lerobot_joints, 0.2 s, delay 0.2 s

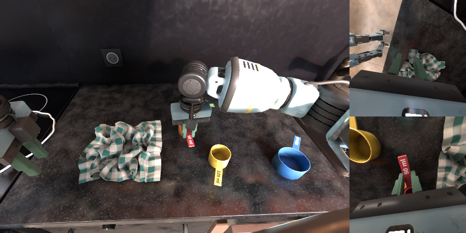R joints 101 32 -83 98 83 -93 69, 495 -134 962, 1 0 -100, 6 100 0, 18. L joints 112 54 -76 122 99 -102 -21, 400 235 1071, 0 0 -100, 100 0 0, 32. Torso joints 459. Base. Head -12 44. Camera 161 -17 1379, 71 -15 -69, -21 -98 0
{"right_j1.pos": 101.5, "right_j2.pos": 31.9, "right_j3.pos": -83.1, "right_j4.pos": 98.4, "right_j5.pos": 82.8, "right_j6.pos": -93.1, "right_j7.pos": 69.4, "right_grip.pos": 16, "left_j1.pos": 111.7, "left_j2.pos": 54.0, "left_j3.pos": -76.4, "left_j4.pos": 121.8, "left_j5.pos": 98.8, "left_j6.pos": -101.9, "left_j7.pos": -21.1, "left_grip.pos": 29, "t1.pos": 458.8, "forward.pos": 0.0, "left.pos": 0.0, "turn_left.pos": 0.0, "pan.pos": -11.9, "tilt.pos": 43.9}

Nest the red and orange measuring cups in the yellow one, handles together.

{"right_j1.pos": 105.6, "right_j2.pos": 31.9, "right_j3.pos": -82.0, "right_j4.pos": 98.7, "right_j5.pos": 86.6, "right_j6.pos": -95.8, "right_j7.pos": 69.9, "right_grip.pos": 8, "left_j1.pos": 111.9, "left_j2.pos": 54.0, "left_j3.pos": -76.3, "left_j4.pos": 121.9, "left_j5.pos": 99.0, "left_j6.pos": -102.1, "left_j7.pos": -21.1, "left_grip.pos": 29, "t1.pos": 457.8, "forward.pos": 0.0, "left.pos": 0.0, "turn_left.pos": 0.0, "pan.pos": -11.9, "tilt.pos": 43.9}
